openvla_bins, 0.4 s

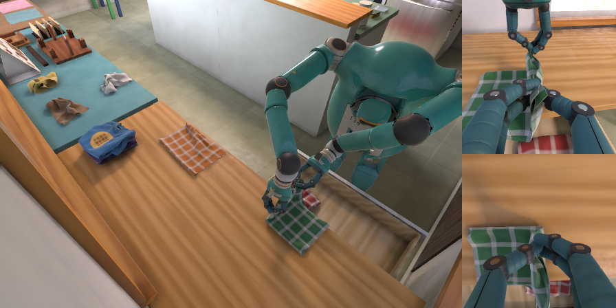R 152 201 1008, -12 73 67, -70 -54 47, 0, tips 0 -3 141, 12 1 143, -12 7 145. L 263 118 1078, -74 67 -7, -58 -57 59, 0, tips 0 4 142, 12 -7 145, -12 -6 145. Base. Camera 1761, 0 -67 -74

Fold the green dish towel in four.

145 142 119 125 120 135 0 128 128 128 128 128 128 128 128 128 145 144 116 150 98 124 0 128 128 128 128 128 128 128 128 128 128 128 128
